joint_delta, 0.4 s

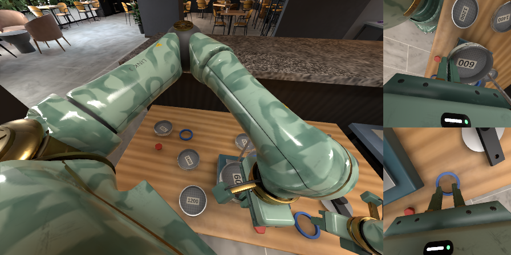R joints 101 55 -119 121 -139 67 40, 454 -233 76, 25 7 -97, 32 -95 1, 24. L joints 113 10 -96 127 126 -96 93, 299 -1 225, 0 0 -100, 78 62 0, 4. Torso joints 262. Base. Camera 158 50 575, 51 43 -74, 64 -77 0

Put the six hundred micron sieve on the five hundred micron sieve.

R500501500500500500500500 L497453507319535475411496 B500500500
